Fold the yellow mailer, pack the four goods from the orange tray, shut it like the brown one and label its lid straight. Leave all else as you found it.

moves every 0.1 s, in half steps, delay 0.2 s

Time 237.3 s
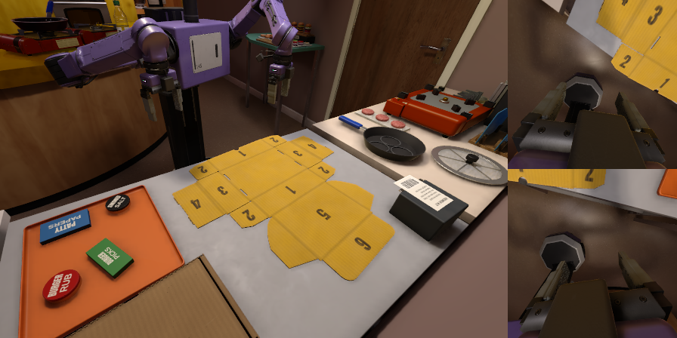C538 R433584420500600500444500417094e356556436 L529586468500600500444500417094e512509548

hold
B500500496
B500500484
B500500468
R497500500 B500500452
R496500499 L494500497 B500500439
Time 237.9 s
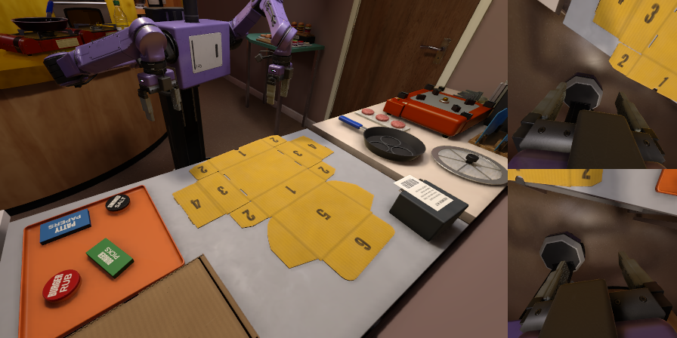C538 R430584420500600500442500419094e354556437 L527586466500600500442500419094e512509547

R494500500 B500500430
B500500425
L500498500 B500500425
L500498500 B500500428
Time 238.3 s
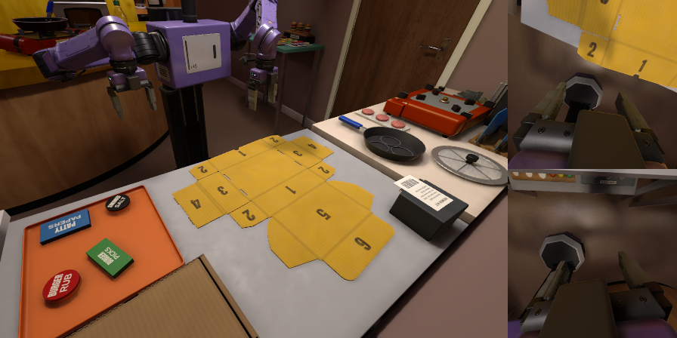C538 R406584420500600500429500430094e336556450 L510586449500600500429500430094e510509532

B500500434
B500500444
L501500501 B500500457
R503500500 B500500473
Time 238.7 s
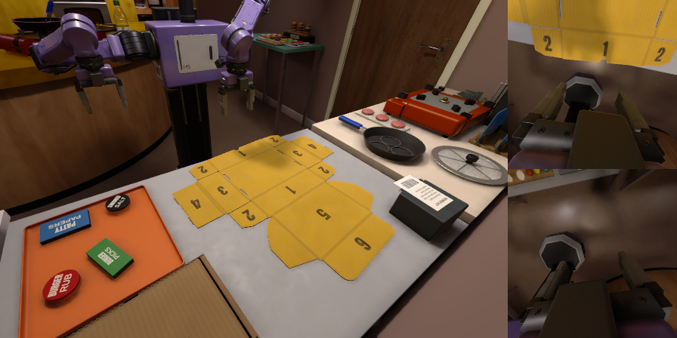C538 R380584426500600500416500446094e317557470 L487586433500600500416500446094e504509515

L504500501 B501500489
R506500500 L507500501 B508500499
R504498499 B520500502
R504500496 B534500501
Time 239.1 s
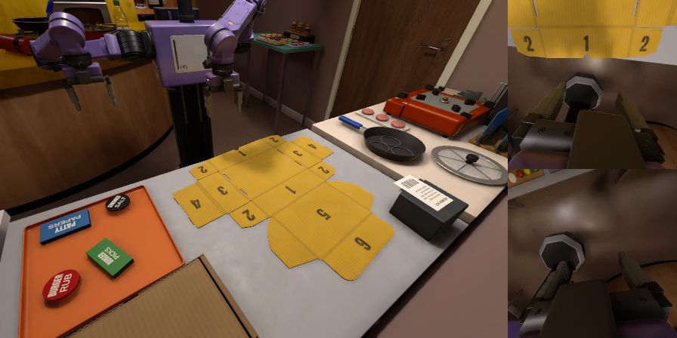C538 R372584429500600500413500451094e310557480 L479585429500600500413500452094e500509508

B547500500
B556500500
B563500500
B566500500
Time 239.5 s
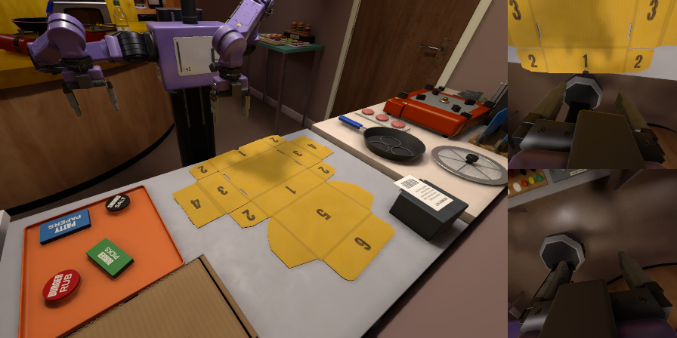C538 R380584416500600500413500451094e317556468 L487585417500600500413500451094e507509497

B566500500
B562500500
B555500500
B546500500
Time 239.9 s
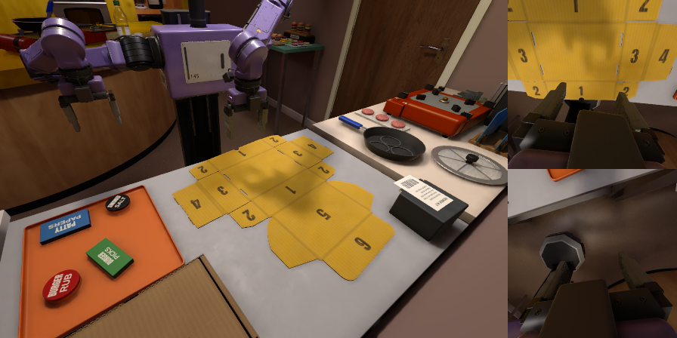C538 R393584393500600500413500451094e330556445 L501586393500600500413500451094e520509474

B534500500
B521500500
hold
hold
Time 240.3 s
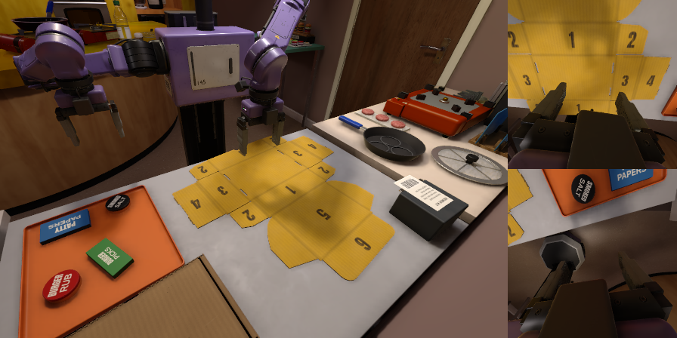C538 R402584377500600500413500451094e339556428 L509586377500600500413500451094e529509457

hold
hold
hold
hold
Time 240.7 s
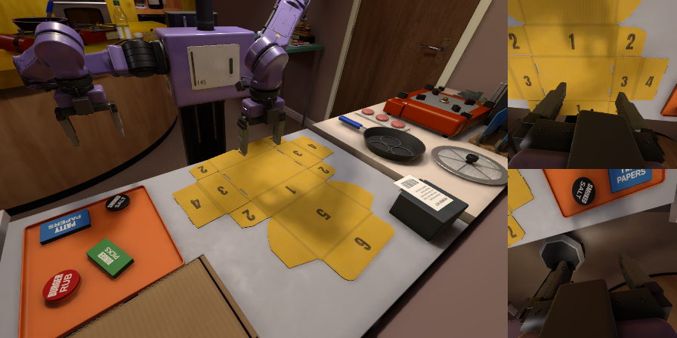C538 R402584377500600500413500451094e340556426 L509585378500600500413500451094e530509456

R500492500e500492500 L500492500e500492500
R499476501e500476500 L499474501e500476500
R500456500e500458500 L499456501e500458500
R501444501e500448500 L500446500e500446500
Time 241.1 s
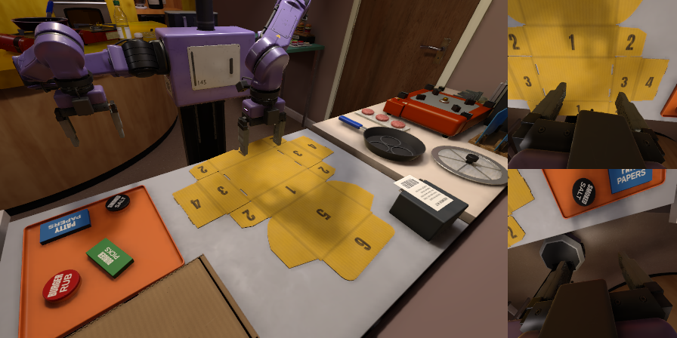C538 R402583377500600500413500451094e340556426 L510585377500600500413500451094e530509456

R501442501e500444500 L501444501e500444500
R500452503e499450501 L501452501e500450500
R500470500e499466501 L500468500e500466500
R500486500 L500486500
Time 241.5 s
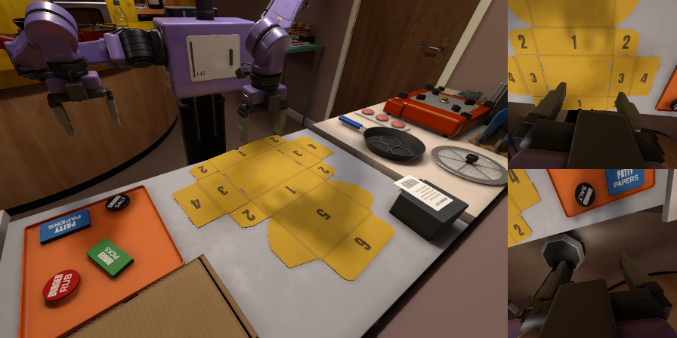C538 R402574377500600500413500451094e340549426 L510576377500600500413500451094e530501456

hold
hold
hold
hold
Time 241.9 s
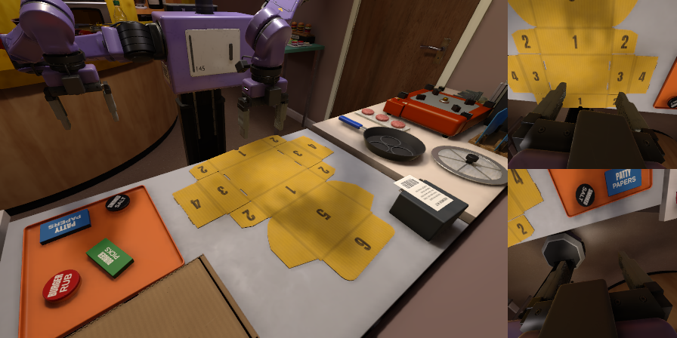C538 R402572377500600500413500451094e340544427 L509574377500600500413500451094e530497456

hold
L499506507503500503500
L494524523509500506500e520512497
L490546547518502510500e541524495
L482564572526504514500e564540495
L477576595531506520500e583556498
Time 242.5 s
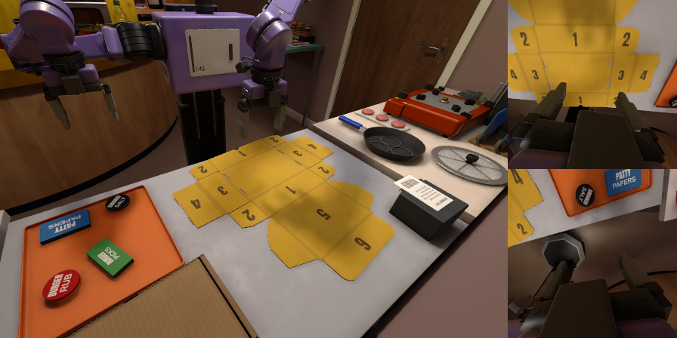C538 R402572377500600500413500451094e340544426 L509575379498600503413500451094e531497456

L471578615536508524500e600574504
L471572629536508527500e613592513
L474560637531510528500e622608528
L484546636523510525500e625624544
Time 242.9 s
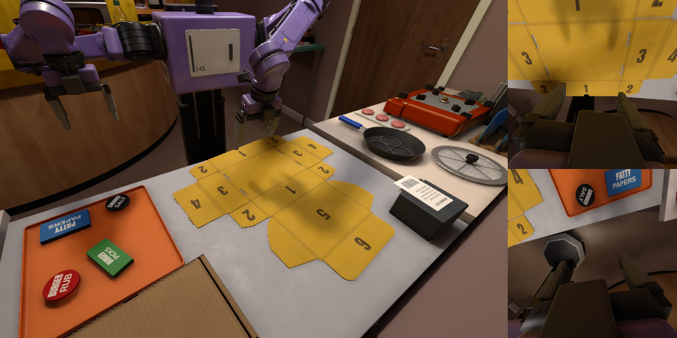C538 R402572377500600500413500451094e340544427 L505588395487597520411498454094e544505455

L499532629514506523500e622634564
L519522617504500518500e617634590
Re501502499 L542518606494492511500e603634610
L561516594487486501500e588626630
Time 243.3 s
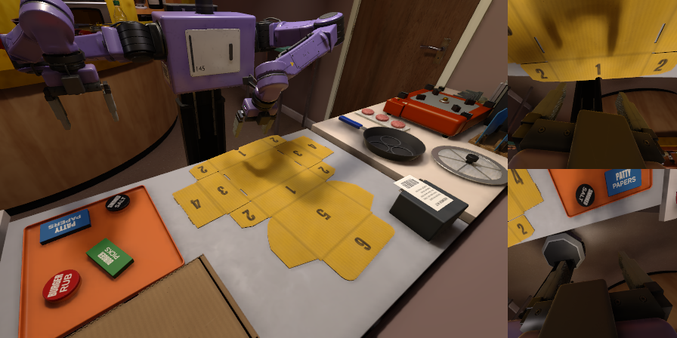C538 R402572377500600500413500451094e340544427 L502596417475591533410490458094e564524462

L580514584480478492500e570606640
L594514579479472482500e553586645
L601512574477470475500e539562645
L601508569479468468500e528544640
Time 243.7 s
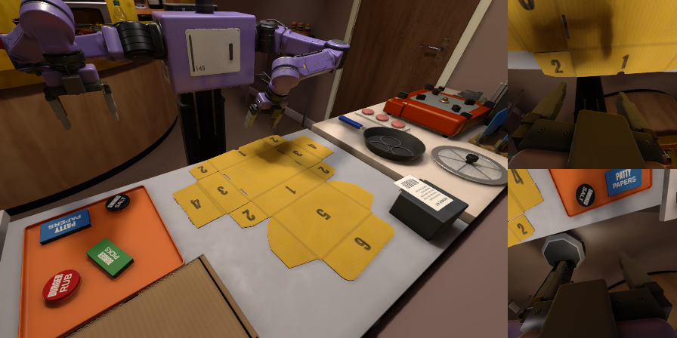C538 R402572377500600500413500451094e340544426 L512598433472593523414486452094e580546482

L595506563480470466500e515520622
L585502556483474466500e509508607
L570500549487478470500e503500585
L553498538491484475500e502496561
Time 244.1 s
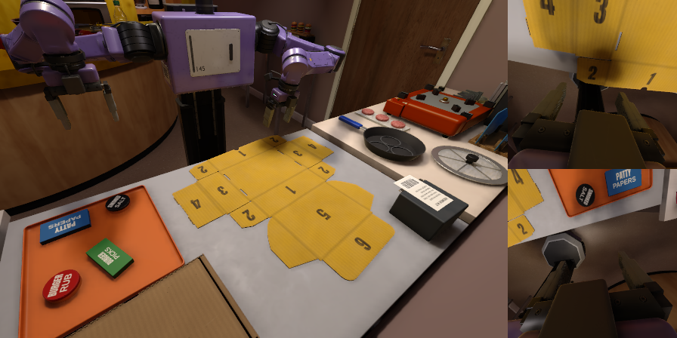C538 R402572377500600500413500451094e340545426 L528600445486599506422493438094e585554506

L534498525494490483500e499496538
hold
L507498504499498496500
hold
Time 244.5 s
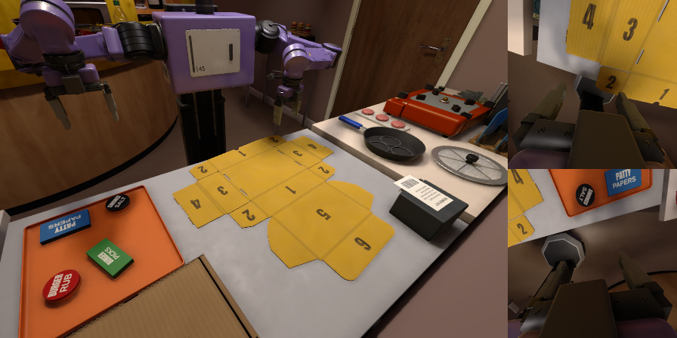C538 R402572377500600500413500451094e340545426 L537599451499600500427499431094e586554519

hold
L500500500
hold
R501500499
R507502496500500503500
R523508489499500507500
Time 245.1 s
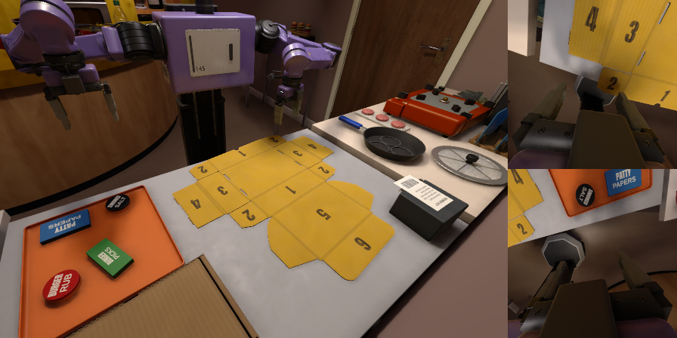C538 R402572377500600500413500451094e340545426 L537599451500600500428500431094e586554519

R547518481497500511500e519464449
R575534475496500513500e536454426
R603550475497498511500e552454408
R630568482496494507500e570468395 Le500500500
